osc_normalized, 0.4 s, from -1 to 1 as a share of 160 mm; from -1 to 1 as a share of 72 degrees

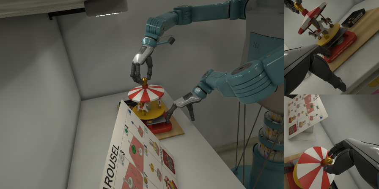R 585 -81 1040, 1 -1 -100, 83 55 0, 33, tips 14 22 125, 24 71 126, 6 70 125. L 447 -39 837, 16 1 -99, -98 -6 -16, 96, tips 15 12 123, 24 -106 124, 6 -106 125. Base. Camera 624 678 1338, -3 -90 -44, -99 9 -13

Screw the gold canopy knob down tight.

[0.002, 0.001, 0.001, 0.000, 0.004, 0.491, 0.33, 0.000, 0.000, 0.000, 0.000, -0.009, -0.006, 0.000, 0.000, 0.000, 0.000, 0.000, 0.000, 0.000, 0.000, 0.000, -1.00, 0.000, 0.000, 0.000, 0.000, 0.000, 0.000, 0.000, 0.000, 0.000, 0.000, 0.000, 0.000]
